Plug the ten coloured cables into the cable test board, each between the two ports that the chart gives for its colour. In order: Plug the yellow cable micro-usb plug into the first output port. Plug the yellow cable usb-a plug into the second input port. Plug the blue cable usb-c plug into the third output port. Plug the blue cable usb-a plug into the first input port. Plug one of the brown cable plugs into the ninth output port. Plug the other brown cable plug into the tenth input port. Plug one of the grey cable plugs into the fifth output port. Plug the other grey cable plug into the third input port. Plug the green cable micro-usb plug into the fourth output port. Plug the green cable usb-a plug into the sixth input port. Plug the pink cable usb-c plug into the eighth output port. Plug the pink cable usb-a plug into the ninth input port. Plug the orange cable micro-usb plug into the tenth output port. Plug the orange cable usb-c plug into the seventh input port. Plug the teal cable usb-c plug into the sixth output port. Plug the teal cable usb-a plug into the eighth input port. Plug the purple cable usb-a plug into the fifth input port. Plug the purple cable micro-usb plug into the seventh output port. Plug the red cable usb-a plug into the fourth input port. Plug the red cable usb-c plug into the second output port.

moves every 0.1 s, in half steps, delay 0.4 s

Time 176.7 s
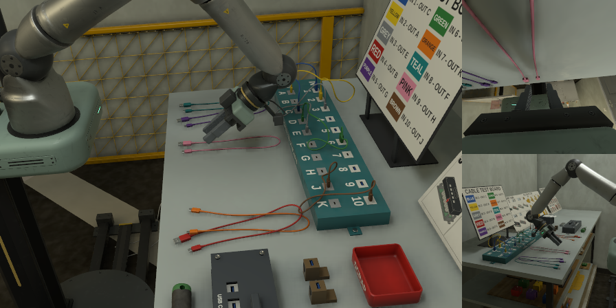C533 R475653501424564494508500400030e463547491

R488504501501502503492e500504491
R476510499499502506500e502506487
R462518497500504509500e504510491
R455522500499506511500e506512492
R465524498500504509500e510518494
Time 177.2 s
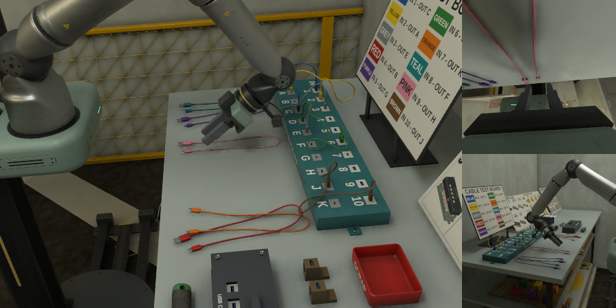C533 R474654502423564494508500400028e463547490

R483524498500502504500
R493518501
R497510501
hold
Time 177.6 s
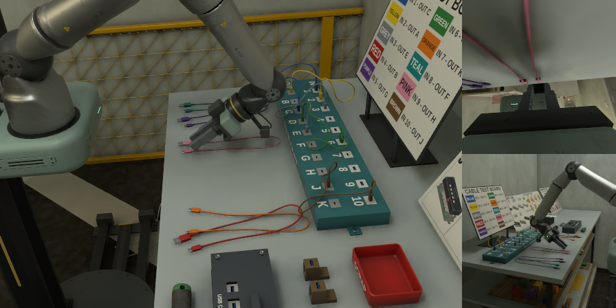C533 R466658501419558496505500400022e464550488

hold
hold
R502500501500500500478
hold
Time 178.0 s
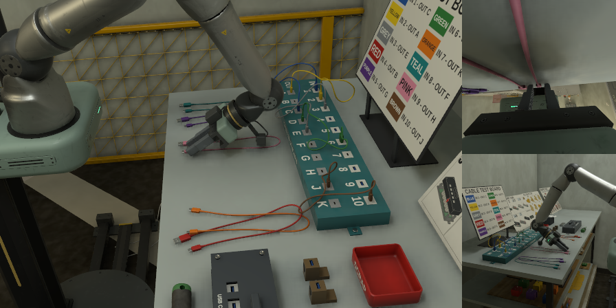C533 R465661501418558497504500400022e465552488

R500500500
hold
hold
hold
R500490500
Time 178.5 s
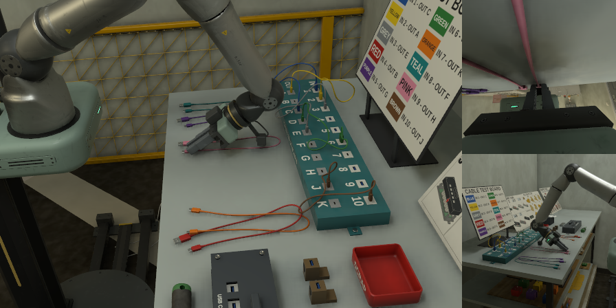C533 R465661501418557497504500400010e465552488

R501478498
R509456495501500494500
R522438491500500487500
R541426484500498478500
R556420476500498469500
R568422471500496460500
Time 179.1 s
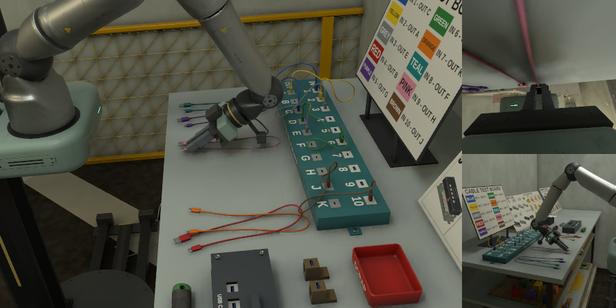C533 R465657501419558497504500400010e463547488

R576432468501496453500
R590454466500496445500
R602478461500494436500
R610494458499494430500
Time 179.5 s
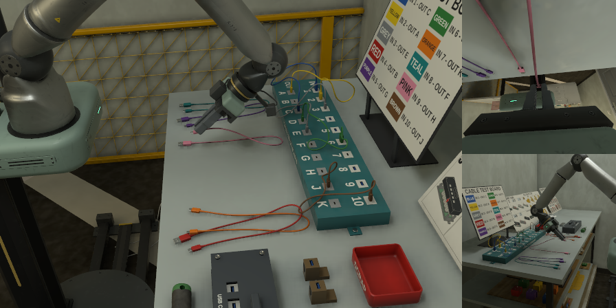C533 R475641497432573496505499400010e451532488

R616502454497494425500
R616504454498492423500
R613506455498492428500e482492482
R608514457497494438500e505508480
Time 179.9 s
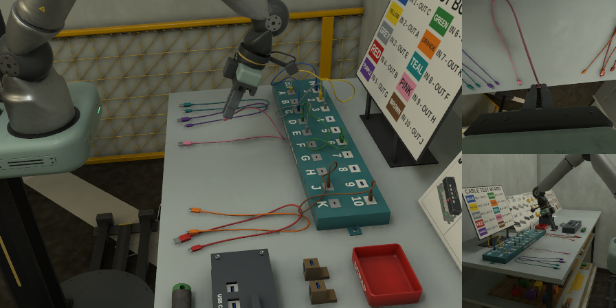C533 R499632488476597494508496400010e440522487

R597526461498496450500
R579542465499498466500
R561550467498498477500
R539552470500500487500
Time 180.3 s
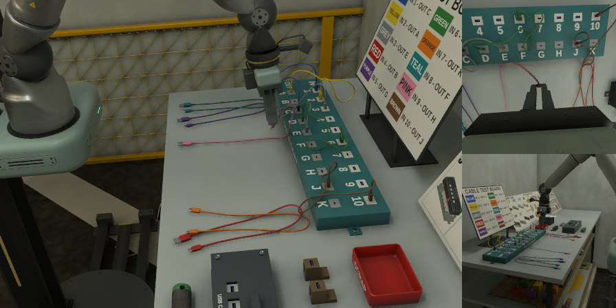C533 R521633479523597492510490401010e437521484

R518550473501500494500
R507540472
R503528477
R499518484
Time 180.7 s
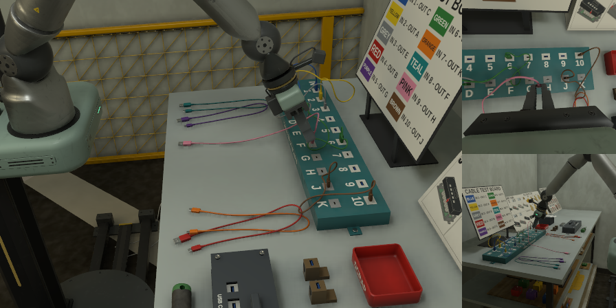C533 R537643471546589492509486401010e445528481

R500514491
R500510496
R501508498
hold
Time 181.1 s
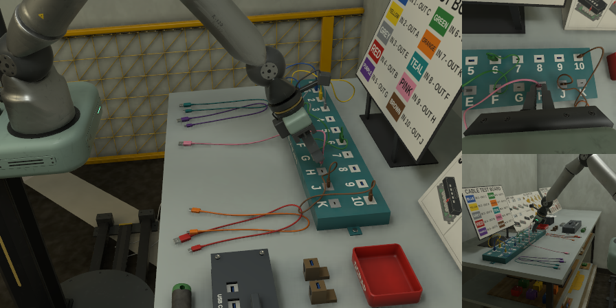C533 R539649466547588492509486401010e448532477

hold
hold
hold
hold
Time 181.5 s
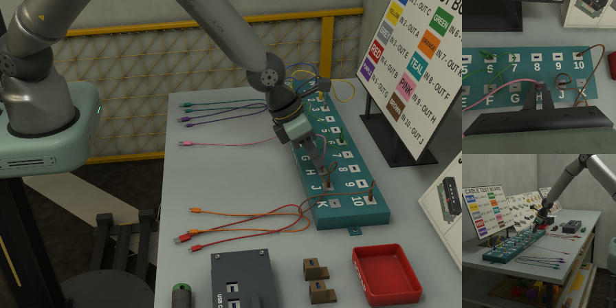C533 R539650465547588492509486401010e449533477

R501502498
R503500499
R505500498
R506500501
R506502501
R505502503
R503502504500500496500
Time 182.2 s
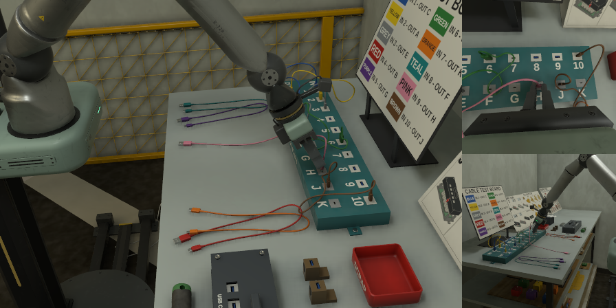C533 R539650465546588492509486401010e449534477

R499502506500500491500
R496502507503498488500
R496502507509498487500
R496504505513500482500
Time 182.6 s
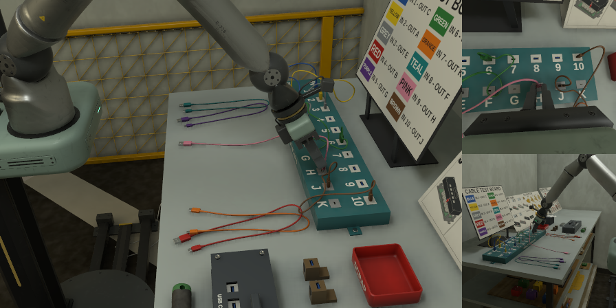C533 R540650465548587492508486401010e450534477

R496506503516500481500
R496508500517498488500
R498510499515498496500
R499512497508500502500
